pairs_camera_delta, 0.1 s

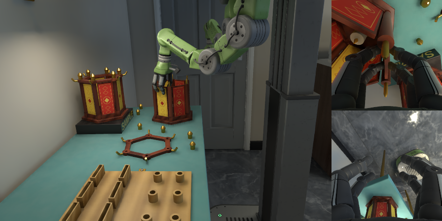R 296 -277 1633, 6 95 31, 85 11 -51, 51, tips 18 -33 147, 18 33 147, -18 32 146, -18 -32 146. L -20 -100 1252, -9 90 43, -61 29 -74, 1, tips 18 8 147, 18 -9 146, -18 -9 146, -18 8 145. Base. Camera 455, -6 -95 -31

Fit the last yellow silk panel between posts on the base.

R: position x=+0 y=+0 z=+0 rotation rx=+0.1 ry=+0.0 rz=+0.0 thumb thumb_x=+0 thumb_y=-1 thumb_z=+0 index index_x=+0 index_y=+0 index_z=+0 middle middle_x=+0 middle_y=+0 middle_z=+0 ring ring_x=+0 ring_y=+0 ring_z=+0 | L: position x=+0 y=+2 z=+0 grip=-1 thumb thumb_x=+0 thumb_y=-2 thumb_z=-1 index index_x=+0 index_y=+4 index_z=-1 middle middle_x=+0 middle_y=+3 middle_z=-1 ring ring_x=+0 ring_y=-3 ring_z=-1 | base forward=+0 left=+0 turn_left=+0.0
